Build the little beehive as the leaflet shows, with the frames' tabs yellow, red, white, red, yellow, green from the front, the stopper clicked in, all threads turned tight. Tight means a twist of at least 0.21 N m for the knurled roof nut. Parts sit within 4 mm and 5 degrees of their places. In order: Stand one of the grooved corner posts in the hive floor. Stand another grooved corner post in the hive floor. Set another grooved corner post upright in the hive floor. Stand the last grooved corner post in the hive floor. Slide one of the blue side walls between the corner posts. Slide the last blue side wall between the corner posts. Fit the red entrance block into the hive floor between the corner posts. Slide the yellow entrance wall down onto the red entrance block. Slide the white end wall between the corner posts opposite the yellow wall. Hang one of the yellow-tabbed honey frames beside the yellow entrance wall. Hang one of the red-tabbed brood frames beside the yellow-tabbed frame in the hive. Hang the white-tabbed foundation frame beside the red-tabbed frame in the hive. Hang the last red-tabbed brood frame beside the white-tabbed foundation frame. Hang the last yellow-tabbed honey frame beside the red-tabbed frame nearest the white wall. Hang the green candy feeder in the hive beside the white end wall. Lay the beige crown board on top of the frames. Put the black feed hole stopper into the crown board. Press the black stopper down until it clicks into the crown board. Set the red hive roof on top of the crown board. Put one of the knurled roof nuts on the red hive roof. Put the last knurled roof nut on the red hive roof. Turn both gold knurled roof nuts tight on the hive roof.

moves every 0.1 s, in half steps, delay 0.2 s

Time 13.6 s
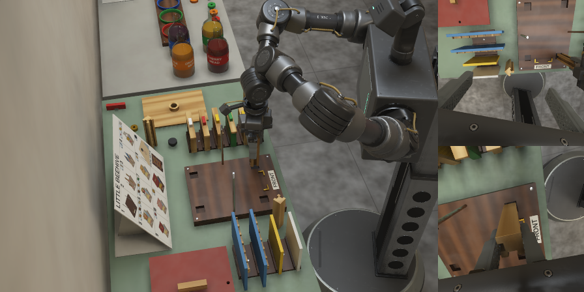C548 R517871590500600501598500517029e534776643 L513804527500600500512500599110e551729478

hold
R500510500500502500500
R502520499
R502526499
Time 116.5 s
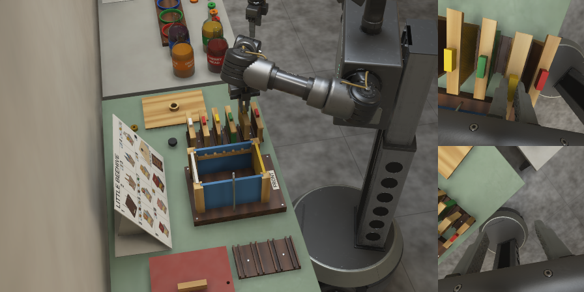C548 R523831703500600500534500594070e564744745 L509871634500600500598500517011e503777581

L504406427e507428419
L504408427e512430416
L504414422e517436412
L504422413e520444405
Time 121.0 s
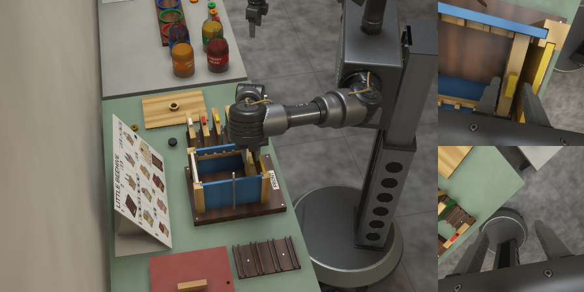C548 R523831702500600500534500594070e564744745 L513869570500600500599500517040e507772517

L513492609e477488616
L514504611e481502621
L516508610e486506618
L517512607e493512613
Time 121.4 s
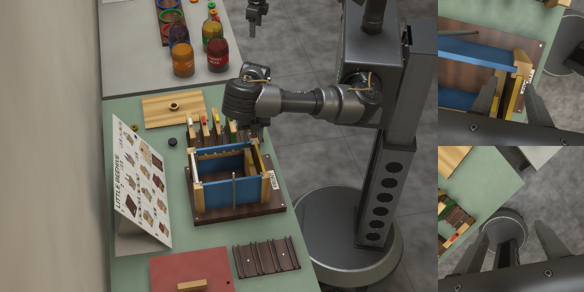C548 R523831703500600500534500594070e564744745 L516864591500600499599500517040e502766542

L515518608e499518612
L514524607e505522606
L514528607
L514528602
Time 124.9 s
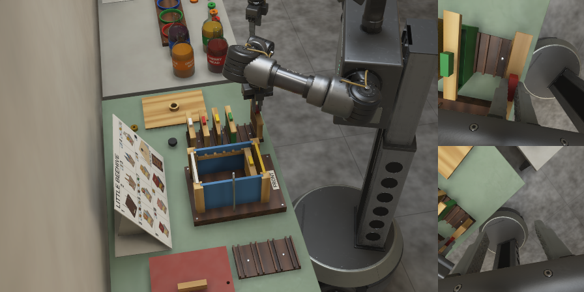C548 R523831703500600500534500594070e564744745 L521872636500600501598500518011e505773582

L484412435
L484414432
L484414430
L484422426
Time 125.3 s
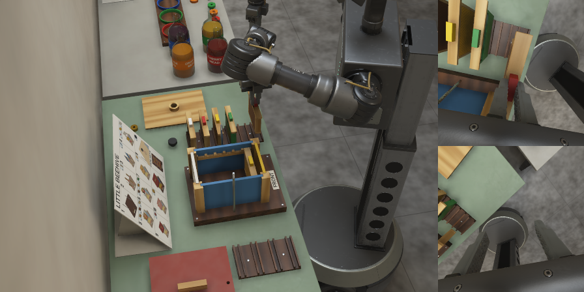C548 R523831702500600500534500594070e564744745 L518853624500600501598500518011e505758566

L481438416
L478454406e517468398
L475474399e518482395
L473490395e523484397
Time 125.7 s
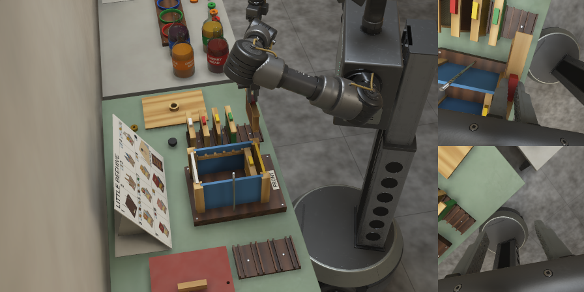C548 R523831702500600500534500594070e564744745 L515839608500600501598500518011e508749546

L474500392e530484398
L475498394500502500500e533492399
L477498398e531506405
L478502404e530514412
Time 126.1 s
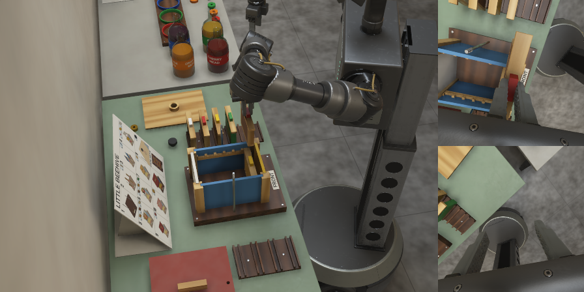C548 R523831702500600500534500594070e564744745 L510837589500600501598500518011e512747530

L484512430
L491522458
L497518484
hold
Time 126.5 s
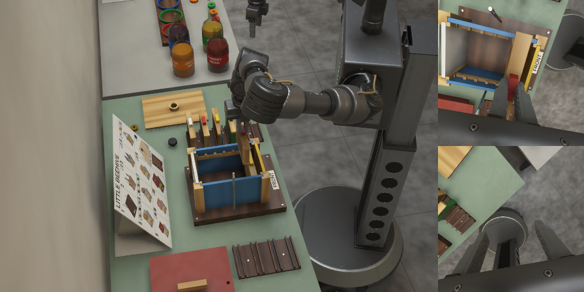C548 R523831702500600500534500594070e564744745 L505838570500600502599500517011e518750512

hold
hold
hold
hold
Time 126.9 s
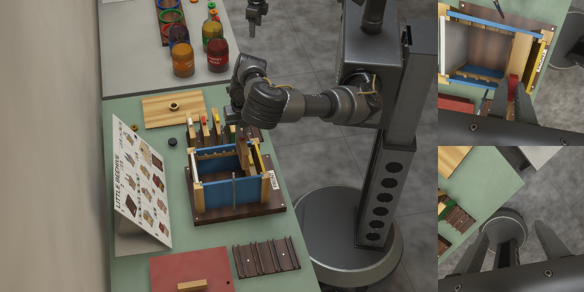C548 R523831702500600500534500594070e564744745 L505840568500600501599500517011e518751510

L498510496
L496522497
L498530496
L499532498
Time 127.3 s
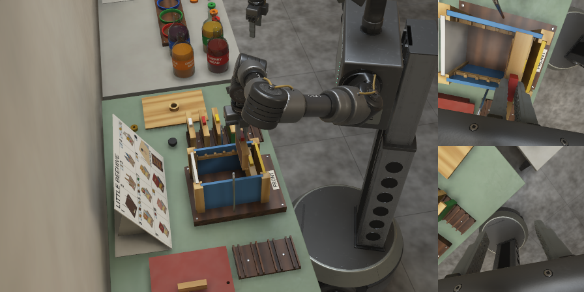C548 R523831702500600500534500594070e564744745 L505841567500600501599500517011e517753510

L500544500
L501558502
L500574500
L500578500e477548511
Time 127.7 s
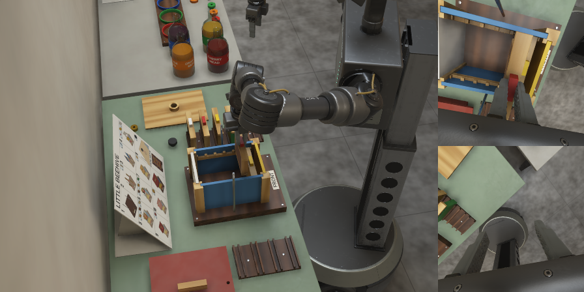C548 R523831702500600500534500594070e564744745 L504850567500600501599500517011e514759511

L502570499
L502552499
L502540499
L500534500
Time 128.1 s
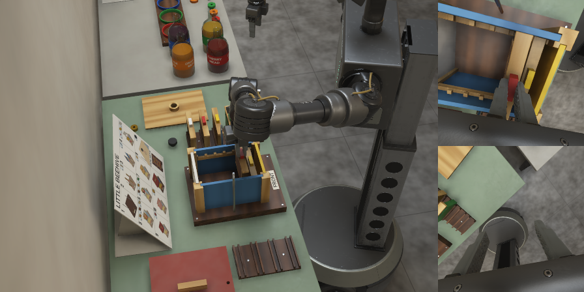C548 R523831702500600500534500594070e564744745 L504865567500600501599500517011e510769513

L500532500
L500530500
L500520500
hold
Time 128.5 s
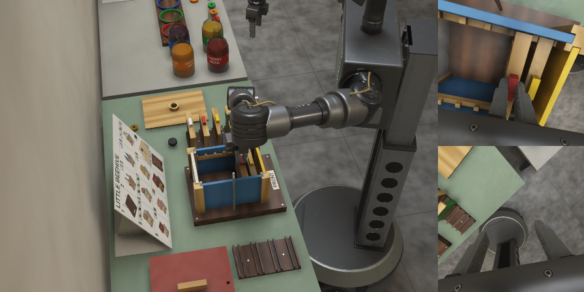C548 R523831702500600500534500594070e564744745 L505871567500600501599500517011e508773513

hold
hold
L500500500500500500515
hold
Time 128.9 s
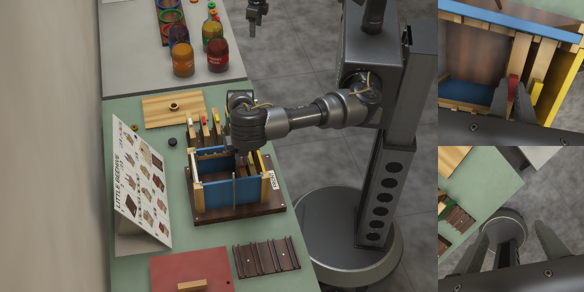C548 R523831702500600500534500594070e564744745 L504874567500600501599500517011e508775514

hold
hold
L501496502
L499478503
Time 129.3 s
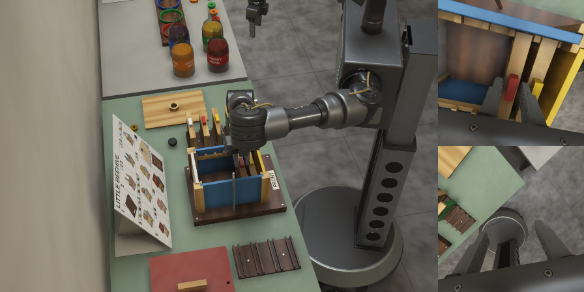C548 R523831702500600500534500594070e564744745 L504874567500600501599500517026e508775514

L495456507500500500514
L483434524
L469426542e501442538
L456428560
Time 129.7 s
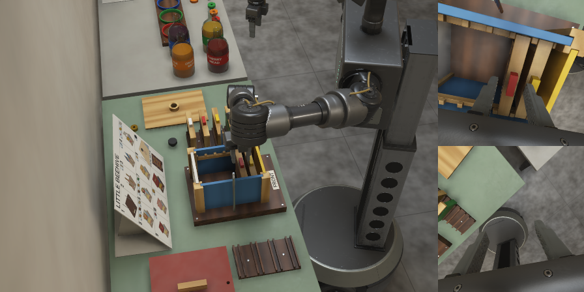C548 R523831702500600500534500594070e564744745 L503866569499600501599500517040e509769515

L448434568
L446438571
L446442571
L444460576
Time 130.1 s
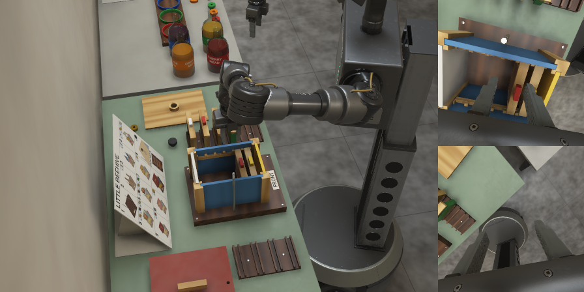C548 R523831702500600500534500594070e564744745 L493851582500600501599500517040e507759527

L439484581498500501500
L438516582e482512600
L440540578e483528597
L444558572
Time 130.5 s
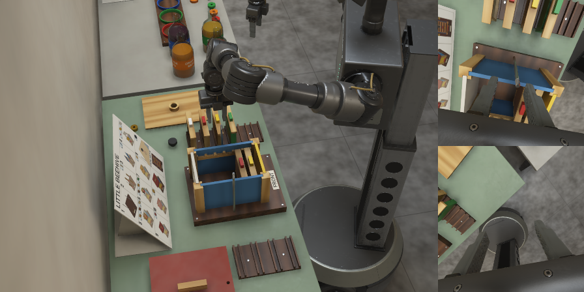C548 R523831702500600500534500594070e564744745 L481847598500600500599500517040e505758545

L447564568
L447566568
L447566568
L448566568
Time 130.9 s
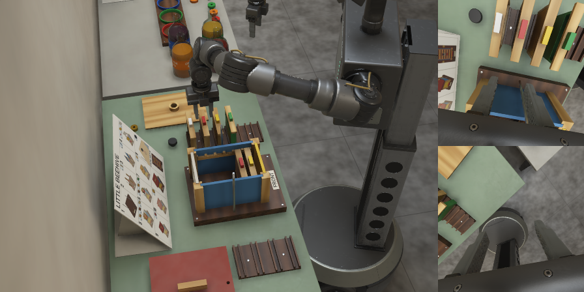C548 R523831702500600500534500594070e564744745 L471858611500600500599500517040e502765560

L452562561
L461550548
L471536536
L484520517
